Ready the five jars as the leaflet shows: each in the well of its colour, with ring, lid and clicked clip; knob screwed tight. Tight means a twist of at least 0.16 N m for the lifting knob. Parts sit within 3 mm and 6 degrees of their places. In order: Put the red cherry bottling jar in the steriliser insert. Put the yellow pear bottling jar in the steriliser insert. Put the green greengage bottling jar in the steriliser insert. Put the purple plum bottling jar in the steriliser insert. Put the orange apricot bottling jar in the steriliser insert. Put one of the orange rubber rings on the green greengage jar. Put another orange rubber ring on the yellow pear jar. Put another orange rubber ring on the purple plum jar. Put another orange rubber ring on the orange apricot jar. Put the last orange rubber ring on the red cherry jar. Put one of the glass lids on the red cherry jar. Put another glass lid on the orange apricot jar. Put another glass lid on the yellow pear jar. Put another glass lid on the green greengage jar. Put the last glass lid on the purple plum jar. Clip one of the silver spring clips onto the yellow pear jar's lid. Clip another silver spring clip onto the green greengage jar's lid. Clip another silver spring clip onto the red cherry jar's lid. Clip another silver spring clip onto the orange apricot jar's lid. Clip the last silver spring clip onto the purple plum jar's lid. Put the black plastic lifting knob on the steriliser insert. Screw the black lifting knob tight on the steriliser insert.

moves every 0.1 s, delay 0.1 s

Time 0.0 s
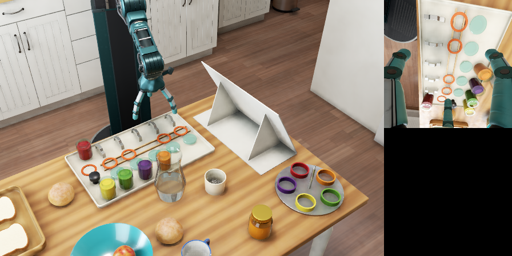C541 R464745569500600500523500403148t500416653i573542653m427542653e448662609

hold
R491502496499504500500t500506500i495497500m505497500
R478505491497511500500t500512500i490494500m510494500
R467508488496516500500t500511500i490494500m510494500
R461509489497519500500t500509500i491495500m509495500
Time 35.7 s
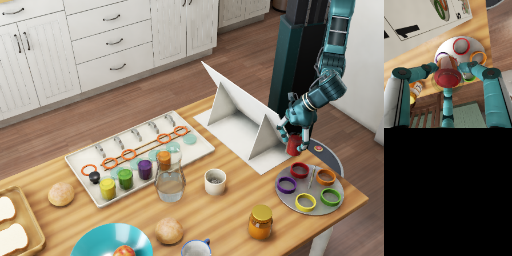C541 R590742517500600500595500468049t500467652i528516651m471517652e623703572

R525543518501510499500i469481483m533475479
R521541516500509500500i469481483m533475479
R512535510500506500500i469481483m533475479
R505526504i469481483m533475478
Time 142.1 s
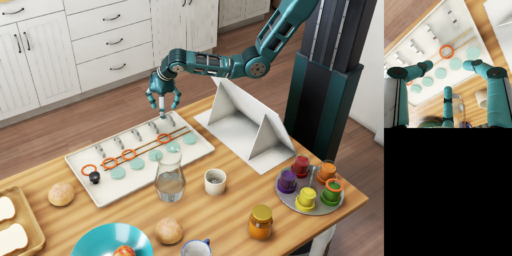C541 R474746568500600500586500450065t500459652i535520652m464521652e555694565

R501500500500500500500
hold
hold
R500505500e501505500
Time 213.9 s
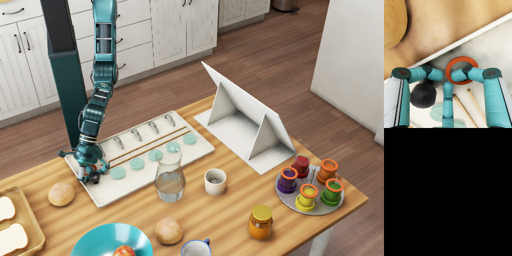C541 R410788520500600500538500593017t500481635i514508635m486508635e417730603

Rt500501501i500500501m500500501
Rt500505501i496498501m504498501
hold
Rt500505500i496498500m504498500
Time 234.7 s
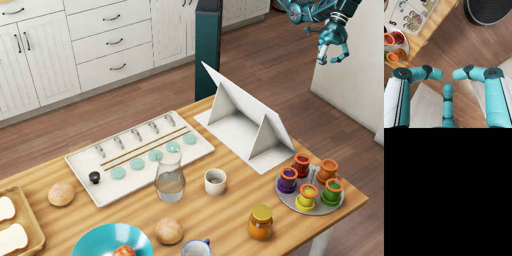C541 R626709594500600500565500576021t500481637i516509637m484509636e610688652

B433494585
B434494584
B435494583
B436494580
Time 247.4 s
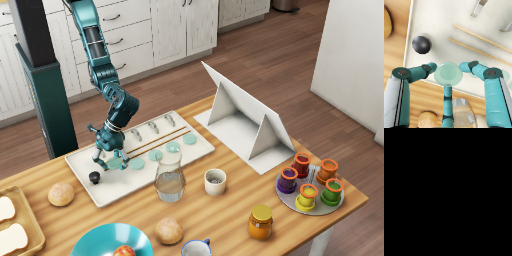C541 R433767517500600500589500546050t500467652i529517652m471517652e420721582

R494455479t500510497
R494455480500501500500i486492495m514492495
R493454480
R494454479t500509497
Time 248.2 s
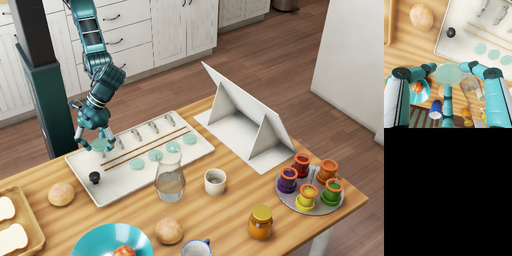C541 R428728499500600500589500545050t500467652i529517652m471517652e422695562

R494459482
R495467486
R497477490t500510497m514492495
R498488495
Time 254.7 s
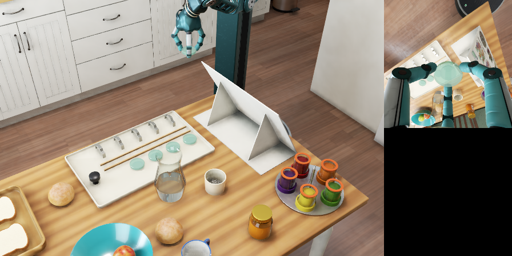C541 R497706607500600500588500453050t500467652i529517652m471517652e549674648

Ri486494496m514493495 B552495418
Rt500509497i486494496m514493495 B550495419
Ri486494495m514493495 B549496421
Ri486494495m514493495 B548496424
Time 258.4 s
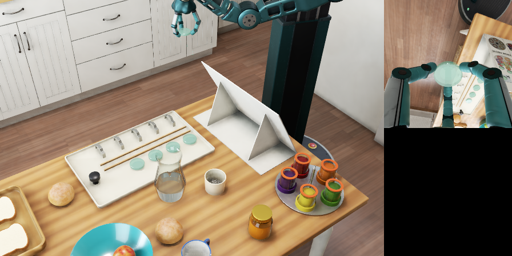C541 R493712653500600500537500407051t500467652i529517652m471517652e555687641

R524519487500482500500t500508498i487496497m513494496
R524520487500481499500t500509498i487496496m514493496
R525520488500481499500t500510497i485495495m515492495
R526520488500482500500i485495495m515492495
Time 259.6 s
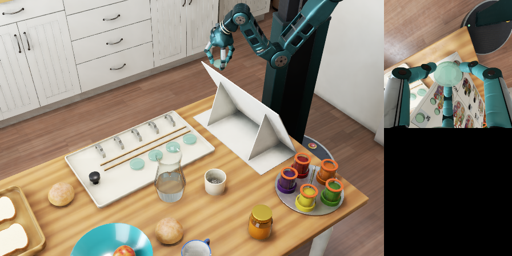C541 R532739633499600500593501464051t500467652i529517652m471517652e589730637

R538517467499487499500t500508498i487496496m513493496
R538515465499488499500t500509498i486496496m514493496
R538513464500489499500t500509497i486496496m514493495
R537512463500490500500i487496496m514493495
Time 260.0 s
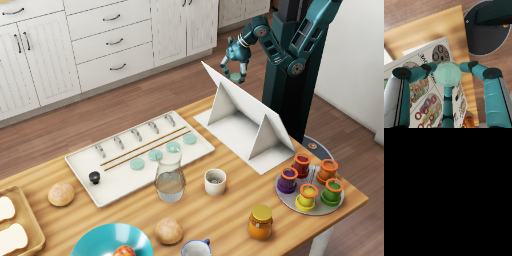C541 R549746619500600500598500482050t500467652i529517652m471517652e604737634

R536511462499490500500t500507497i488497496m512494496
R536510461499490499500t500507498i488497497m512494496
R536509461500491499500i488497497m513493496
R536508460500491499500t500510497i485496495m515492494
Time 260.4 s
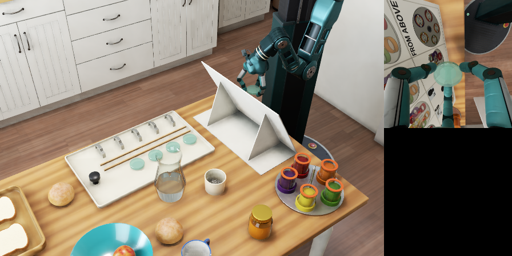C541 R563750605499600500600501495050t500467652i529517652m471517652e616741632

R535508460499492499500i485495495m516492494
R535508460499492499500i485496495
R535508460500492500500i485496496m515492495
R534507459500493500500i485496495m515492495
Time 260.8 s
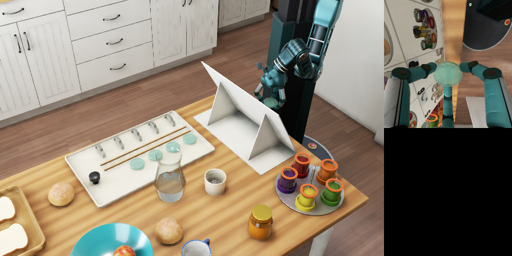C541 R580754586500600500600500509050t500467652i529517652m471517652e623742629

R534506458499494499500i485496496m515492495
R534505458499494499500i486496496
R533504458499495499500i486496496
R532503458499496499500i486496496
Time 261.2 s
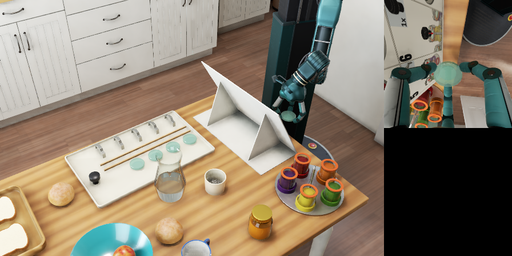C541 R595757569499600501598500518050t500467652i529517652m471517652e627741622

R531502456i486496496
R528501454500501500500i486496496
R521501452500506500500t500509498i486496496
R511501451499511500500i486496496
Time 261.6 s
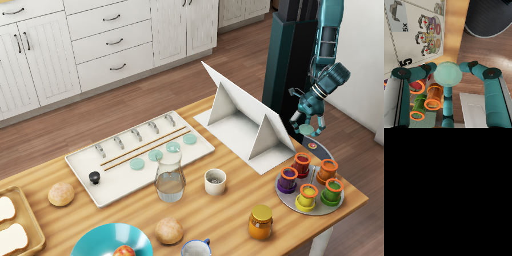C541 R608757550500600501598500519050t500467652i529517652m471517652e631736610

R500501455499515500500i486496496
R490501462499518500500i486496496m513492495
R484501470499519500500t500508497i488497496m512493496
R480502476499518500500t500507498i488497497
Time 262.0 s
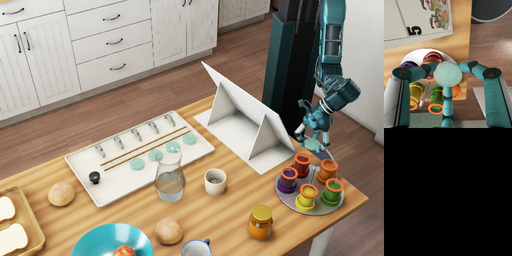C541 R608758532500600501600500496050t500467652i529517652m471517652e631726594

R482503481499515500500i489498497m511494497
R486503487499511500500i489498497
R492502492499506500500i489498497m512493496
R496500497500503500500i489498497
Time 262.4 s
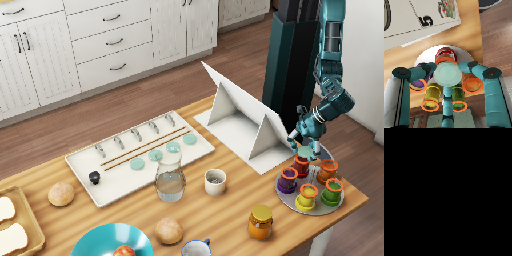C541 R601760525500600500597500477051t500467652i529517652m470517652e627717584

R499499500500501500500i489498497
Ri489498497
Ri489498497
R500505500i490498497
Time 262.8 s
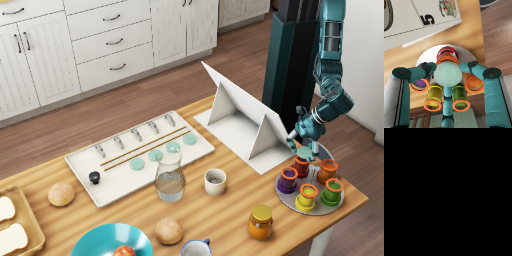C541 R600760524500600500597500475051t500467652i529517652m471517652e627716583

R499512500i490498497
R499516501i490498497
R499514501i489498497
R500510501i489498497m513492495
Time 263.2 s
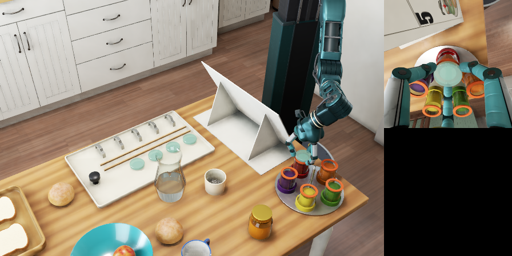C541 R600765524500600500597500475051t500467652i529517652m471517652e627717584

Ri489498497
Ri489498497m511493496
R500503500i488497497
Ri489497497
Rt500504499i494499499m506497499
R500502500t500499500i500500501m500500501
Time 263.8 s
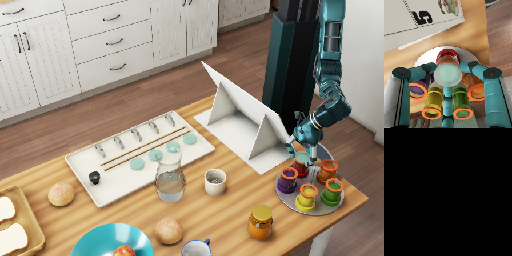C541 R600766524500600500597500475051t500467652i529517652m471517652e627717584

R500501500i501500500m499500500
R500500500t500498500i501501500m499501500
R500494500t500498500i502501499m498501499
R500484499500499500500t500497500i503502500m497502500
R500472495500496500500t500495500i504503500m496502500
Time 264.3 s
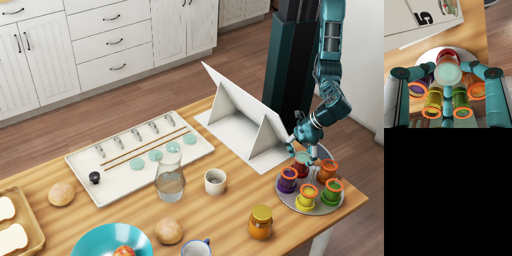C541 R600765524500600500597500475055t500464652i531518652m469518652e626717584

R499463491500492500500
R498457485500487500500
R498456482500484500500
R498457482500484500500m499501500
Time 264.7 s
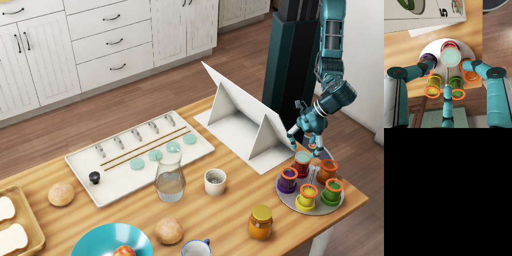C541 R600748519500600500599500489064t500459652i535520652m465520652e626712580

R498459482500485500500
R498466485500487500500
R499475489500490500500
R499485494500494500500
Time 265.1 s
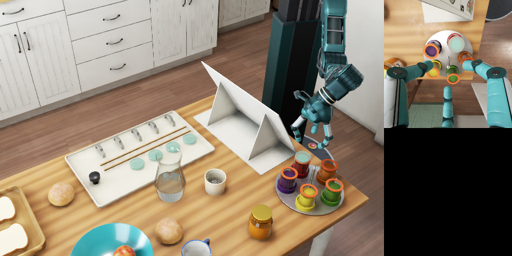C541 R599733513500600500600500508065t500459652i535520652m465520652e625703574

hold
hold
R500500500
B502500497
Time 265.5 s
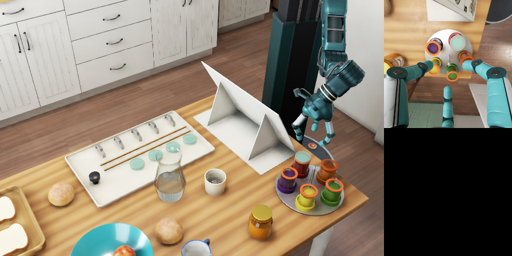C541 R599729511500600500599500513065t500459652i535520652m464521652e625701572

B505500491
B511500482
B517500472
B523499463
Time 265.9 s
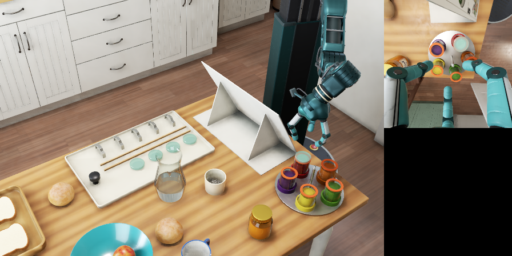C541 R594729510500600500600500510065t500459652i535520652m464521652e623701571

R499501498 B527499454
B532499448
R499500500 B536498441
B539498433
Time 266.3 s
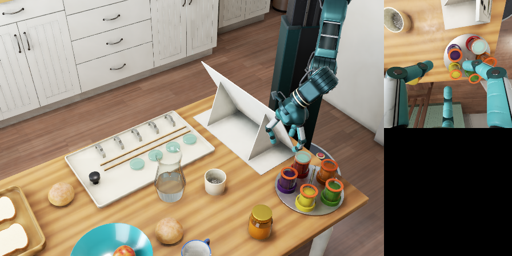C541 R574729504500600500600500495065t500459652i535520652m464521652e612700561

R499501500 B542497428
B545497424
B548497421
B549496419
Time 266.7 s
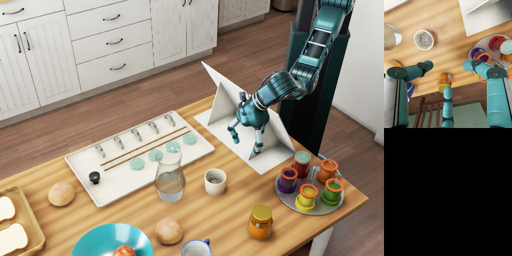C541 R543729503500600500596500474065t500459652i535520652m464521652e594701550

R499500500 B549496416
B549496418
R499500501 B548496420
B547496421
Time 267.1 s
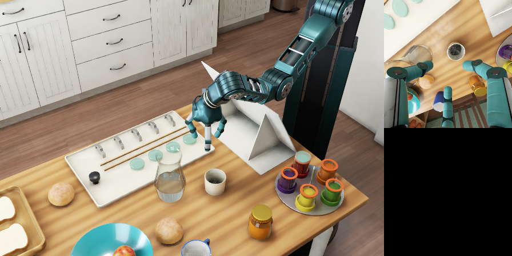C541 R508729508500600500587500451065t500459652i535520652m464521652e569701542

B545496425
B542497431
B539497436
R501499500 B535497442
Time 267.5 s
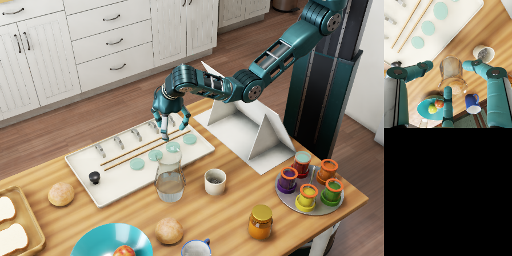C541 R482730518500600500576500435065t500459652i535520652m464521652e545701540

B531498448
B526498458
B521499466
R501499500 B516499474
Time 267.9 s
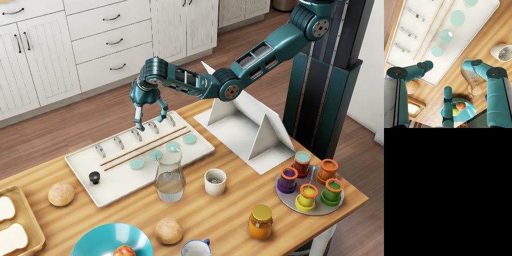C541 R463730530500600500564500423065t500459652i535520652m464521652e529701541

B510499482
R502499499
hold
hold
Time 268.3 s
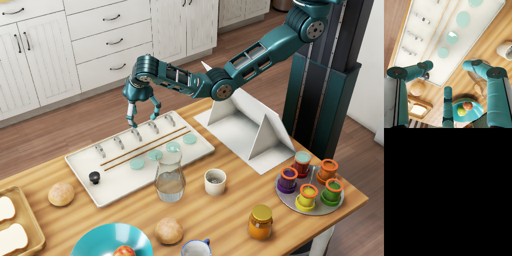C541 R457730534500600500560500420065t500459652i535520652m464521652e523700542

hold
hold
hold
hold
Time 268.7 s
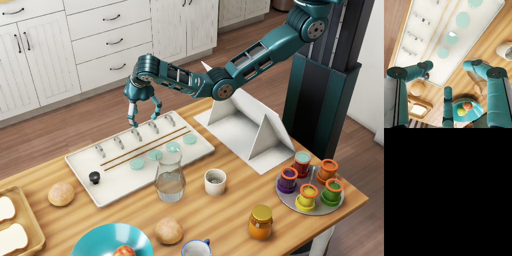C541 R457729535500600500560500420065t500459652i535520652m464521652e524701542

hold
hold
hold
hold
R499507499500496500500 B500500500
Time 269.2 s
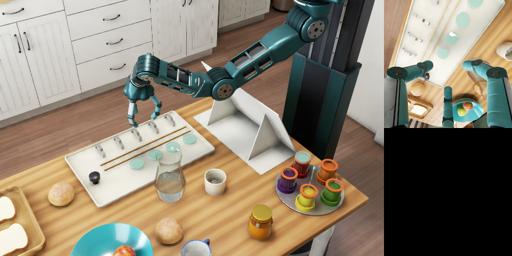C541 R457729535500600500560500420065t500459652i535520652m464521652e523701542

R498514499500492500500
R497522499500487500500
R495526499500484500500
R495529498500483500500
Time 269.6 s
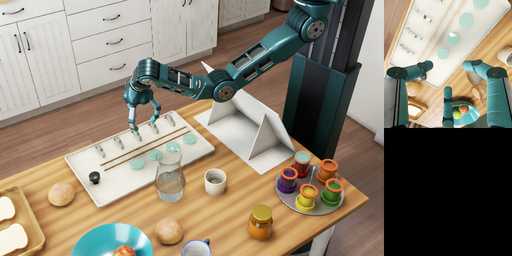C541 R457733535500600500566500425065t500459652i535520652m464521652e525704543

R495530498500482500500
R495531498499482501500
R495530498499482501500
R495530498500482500500
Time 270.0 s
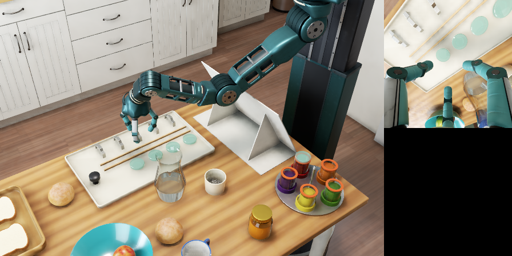C541 R454747534500600500585500448065t500459652i535520652m464521652e528710546

R494530498500482500500
R494531498499482501500
R495531497499482501500
R495529498500483501500
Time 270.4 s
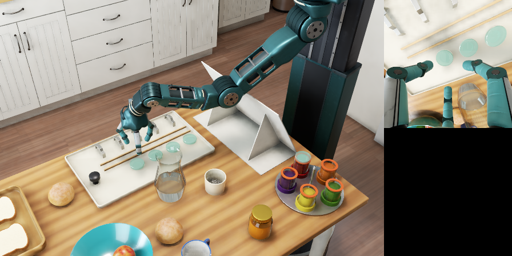C541 R452760533501600500596499472065t500459652i535520652m464521652e530713548

R495526499500484501500
R497521499499487501500
R498516499499491500500
R499508499500496500500
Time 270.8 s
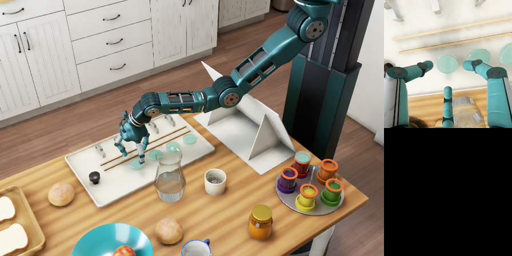C541 R450772532500600500600500495065t500459652i535520652m464521652e531714550

R500502500
hold
hold
R500509500500499500500
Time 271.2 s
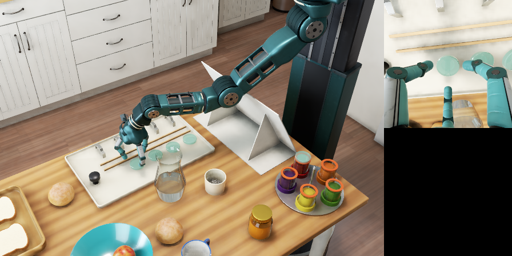C541 R450774532500600500600500499065t500459652i535520652m464521652e531714550

R500518500
R500521500
R499517500
R500510500
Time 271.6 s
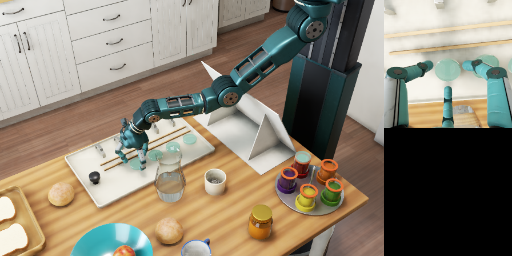C541 R450780532500600500600500500065t500459652i535520652m464521652e530714550

hold
R501501500
hold
Rt500502500i498499500m502499500
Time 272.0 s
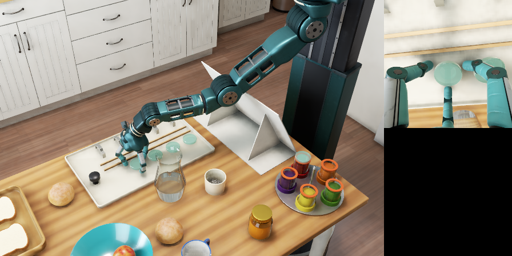C541 R450782532500600500600500500065t500459652i535520652m464521652e530713550

Rt500504500i496498500m504498500
R500501500t500504500
Rt500504500i496498500m504498500
Rt500504500i497498500m504498500
Ri496497499m505497499
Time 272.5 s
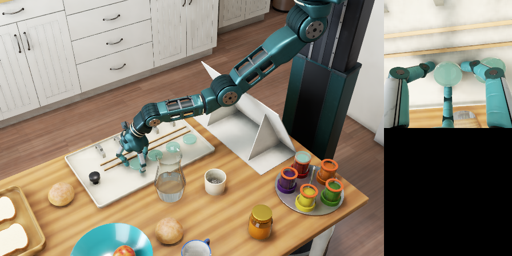C541 R450783532500600500600500500056t500464652i531518652m468518652e530713550

R500498500t500512497i485491495m515491495
R500488499t500520493i475485489m525486489
R500476498t500520492i475486489
R501463495500499500500t500516494i479488491m520488491
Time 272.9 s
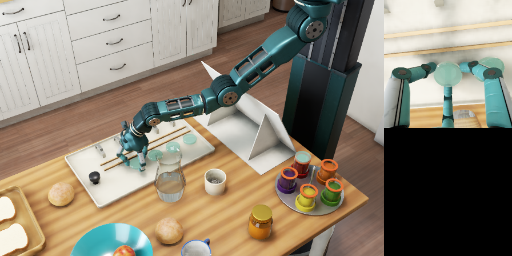C541 R450781532500600500600500500050t500467652i529517652m471517652e530714550

R504454491t500512495i483490493m517490493
R507450488500498500500t500510497i485491495m515492495
R510449488500498500500t500509497i486492495m513492495
R514450489500497499500t500510497
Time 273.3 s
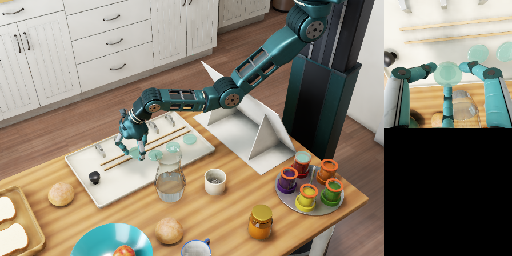C541 R451766529500600500600500501050t500467652i529517652m471517652e532715549

R517451488500497499500
R520452487500497499500
R523454485500497499500
R528459481500496499500
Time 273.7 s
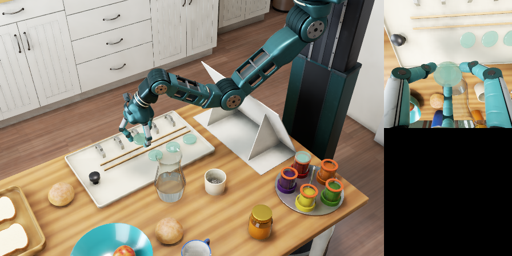C541 R458742524499600500600501505050t500467652i529517652m471517652e532714546

R532466478500496499500
R536476474501496499500
R536484473501496499500
R530491477500497499500
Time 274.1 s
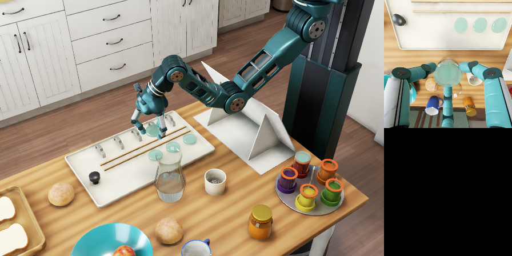C541 R472728515499600500599501511050t500467652i529517652m471517652e534713539

R521495483
R511498491500499499500
R504499497
hold
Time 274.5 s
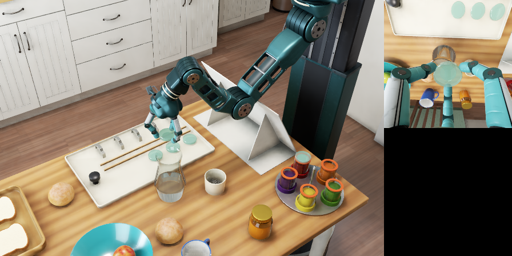C541 R482725507500600500599500514050t500467652i529517652m471517652e538715535

hold
hold
R500497500e500497500
R500491500e500491500
R500484500e500485500
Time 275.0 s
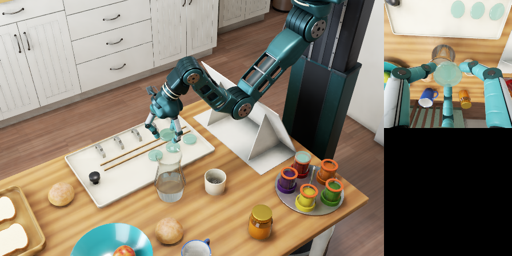C541 R482725507500600500599500514050t500467652i529517652m471517652e538714534

R500479500e500480500
R500475500e499477499
R500473500e498476499
R500476500e499478499
